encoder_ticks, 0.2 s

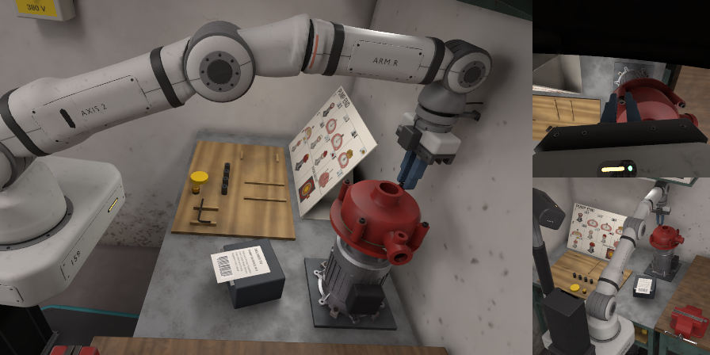R joints -8 60 32 0 88 -7, 789 109 292, 0 0 -100, 26 -97 0, 14. Torso joints 476. Base. Camera 507 -429 637, 1 82 -58, 99 7 11
1951,2733,2413,2050,3048,1972,14,476,0,0,2048

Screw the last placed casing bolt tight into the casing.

1949,2727,2422,2049,3044,1665,14,476,0,0,2048
